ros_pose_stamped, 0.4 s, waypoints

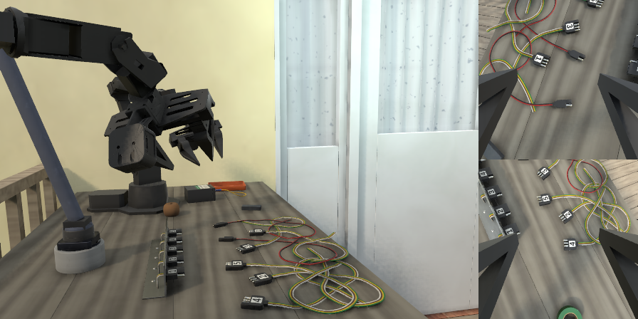R 262 -229 253, 36 56 -74, 93 -30 22, 66. L 279 215 194, 40 -54 -74, -90 -37 -22, 66. Camera 310 -795 332, 5 99 -14, 100 -5 -2
right_pose: {position: {x: 0.2619, y: -0.2295, z: 0.2531}, orientation: {x: -0.731, y: -0.581, z: -0.338, w: 0.115}}
right_gripper: {position: 0.0660}
left_pose: {position: {x: 0.2788, y: 0.2155, z: 0.1937}, orientation: {x: 0.752, y: -0.550, z: 0.347, w: 0.107}}
left_gripper: {position: 0.0660}

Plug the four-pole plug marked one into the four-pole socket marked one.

left_pose: {position: {x: 0.3199, y: 0.1866, z: 0.1601}, orientation: {x: 0.531, y: -0.809, z: 0.250, w: -0.043}}
